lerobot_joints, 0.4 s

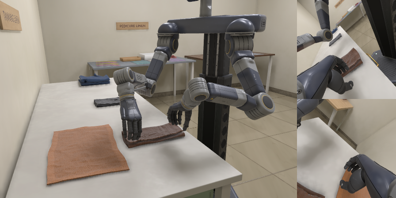R joints -9 50 -18 59 32 -81 -40, 583 26 904, 1 -10 -99, 42 90 -9, 36, tips 15 21 124, 21 72 125, 4 73 125, -12 72 121, -28 75 109. L joints 46 43 -64 89 86 -102 -79, 384 116 904, -5 -12 -99, 42 90 -13, 36, tips 15 -21 124, 21 -72 126, 4 -73 125, -13 -73 122, -28 -75 109. Torso joints 599. Base. Camera 1149 663 1301, -69 -67 -28, -69 72 -3
{"right_j1.pos": -8.7, "right_j2.pos": 50.0, "right_j3.pos": -18.0, "right_j4.pos": 59.3, "right_j5.pos": 32.5, "right_j6.pos": -81.0, "right_j7.pos": -39.7, "right_grip.pos": 38, "right_thumb_x.pos": 15.2, "right_thumb_y.pos": 21.2, "right_thumb_z.pos": 124.0, "right_index_x.pos": 20.9, "right_index_y.pos": 72.1, "right_index_z.pos": 125.0, "right_middle_x.pos": 4.0, "right_middle_y.pos": 72.7, "right_middle_z.pos": 125.0, "right_ring_x.pos": -12.4, "right_ring_y.pos": 72.5, "right_ring_z.pos": 121.3, "right_little_x.pos": -28.0, "right_little_y.pos": 74.7, "right_little_z.pos": 109.2, "left_j1.pos": 46.0, "left_j2.pos": 42.8, "left_j3.pos": -64.4, "left_j4.pos": 89.3, "left_j5.pos": 85.6, "left_j6.pos": -102.0, "left_j7.pos": -79.1, "left_grip.pos": 38, "left_thumb_x.pos": 15.4, "left_thumb_y.pos": -21.2, "left_thumb_z.pos": 124.2, "left_index_x.pos": 20.7, "left_index_y.pos": -72.4, "left_index_z.pos": 125.8, "left_middle_x.pos": 4.1, "left_middle_y.pos": -72.6, "left_middle_z.pos": 125.1, "left_ring_x.pos": -12.7, "left_ring_y.pos": -72.6, "left_ring_z.pos": 121.7, "left_little_x.pos": -27.7, "left_little_y.pos": -74.9, "left_little_z.pos": 109.3, "t1.pos": 599.3, "forward.pos": 0.0, "left.pos": 0.0, "turn_left.pos": 0.0}

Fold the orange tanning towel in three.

{"right_j1.pos": -8.7, "right_j2.pos": 49.7, "right_j3.pos": -18.2, "right_j4.pos": 60.2, "right_j5.pos": 32.3, "right_j6.pos": -81.2, "right_j7.pos": -39.3, "right_grip.pos": 38, "right_thumb_x.pos": 15.1, "right_thumb_y.pos": 21.3, "right_thumb_z.pos": 124.0, "right_index_x.pos": 21.2, "right_index_y.pos": 72.4, "right_index_z.pos": 124.8, "right_middle_x.pos": 4.0, "right_middle_y.pos": 72.7, "right_middle_z.pos": 125.1, "right_ring_x.pos": -12.4, "right_ring_y.pos": 72.5, "right_ring_z.pos": 121.3, "right_little_x.pos": -28.0, "right_little_y.pos": 74.8, "right_little_z.pos": 109.1, "left_j1.pos": 46.4, "left_j2.pos": 42.6, "left_j3.pos": -64.5, "left_j4.pos": 90.0, "left_j5.pos": 85.5, "left_j6.pos": -102.2, "left_j7.pos": -78.8, "left_grip.pos": 38, "left_thumb_x.pos": 15.3, "left_thumb_y.pos": -21.1, "left_thumb_z.pos": 124.2, "left_index_x.pos": 20.7, "left_index_y.pos": -72.3, "left_index_z.pos": 125.8, "left_middle_x.pos": 4.2, "left_middle_y.pos": -72.4, "left_middle_z.pos": 125.0, "left_ring_x.pos": -12.7, "left_ring_y.pos": -72.6, "left_ring_z.pos": 121.7, "left_little_x.pos": -27.7, "left_little_y.pos": -75.1, "left_little_z.pos": 109.3, "t1.pos": 599.2, "forward.pos": 84.4, "left.pos": 4.9, "turn_left.pos": 1.3}
